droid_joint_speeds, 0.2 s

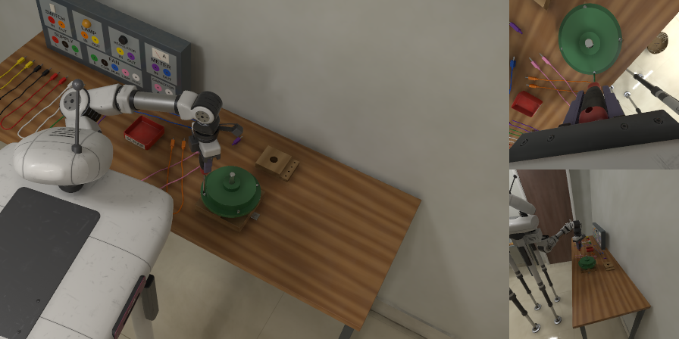R joints -40 106 63 122 61 103 142, 559 -147 222, -1 0 -100, -77 -64 0, 32. Torso joints 552. Base. Camera -461 -525 1569, 61 14 -78, 32 -94 8

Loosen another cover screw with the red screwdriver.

[0.09, -0.21, -0.08, 0.06, 0.13, 0.17, 0.88, 1.00, 0.002, 0.000, 0.000, 0.00]
